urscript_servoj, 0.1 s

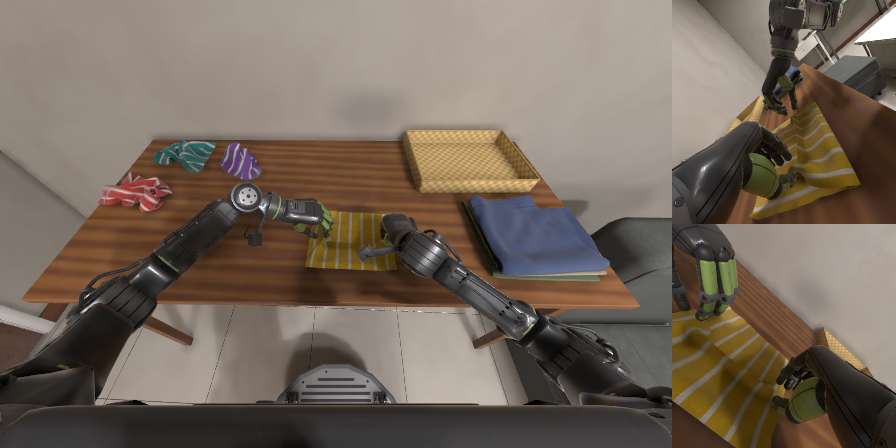R joints 23 35 -47 121 2 -75 52, 468 -137 806, 22 0 -97, 97 7 22, 16, tips 15 31 125, 21 62 126, 4 62 125, -12 62 121, -28 64 109. L joints 41 31 -48 86 91 -58 -59, 487 44 809, 9 -31 -95, -7 95 -31, 16, tips 15 -31 125, 21 -62 126, 4 -62 125, -13 -62 121, -28 -65 109. Torso joints 390. Base. Head 0 52. Camera 98 0 1352, 62 0 -79, 0 -100 0
servoj([0.3970, 0.6177, -0.8199, 2.1068, 0.0386, -1.3153, 0.9141]) # right
rq_move(213) # right
set_thumb([0.015, 0.031, 0.125]) # right
set_index([0.021, 0.062, 0.126]) # right
set_middle([0.004, 0.062, 0.125]) # right
set_ring([-0.012, 0.062, 0.121]) # right
set_little([-0.028, 0.064, 0.109]) # right
servoj([0.7099, 0.5388, -0.8343, 1.5068, 1.5899, -1.0209, -1.0363]) # left
rq_move(213) # left
set_thumb([0.015, -0.031, 0.125]) # left
set_index([0.021, -0.062, 0.126]) # left
set_middle([0.004, -0.062, 0.125]) # left
set_ring([-0.013, -0.062, 0.121]) # left
set_little([-0.028, -0.065, 0.109]) # left
set_torso([0.390])
set_base([0.000, 0.000, 0.0000])
set_head([0.0000, 0.9060])

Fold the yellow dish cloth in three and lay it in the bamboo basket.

servoj([0.4287, 0.6257, -0.8241, 2.1272, 0.0669, -1.3479, 0.9151]) # right
set_thumb([0.015, 0.032, 0.124]) # right
set_ring([-0.013, 0.062, 0.122]) # right
servoj([0.7253, 0.5464, -0.8304, 1.5294, 1.5887, -1.0336, -1.0053]) # left
set_ring([-0.013, -0.061, 0.121]) # left
set_little([-0.027, -0.064, 0.109]) # left
set_base([0.000, 0.000, 0.0001])
set_head([0.0019, 0.9049])
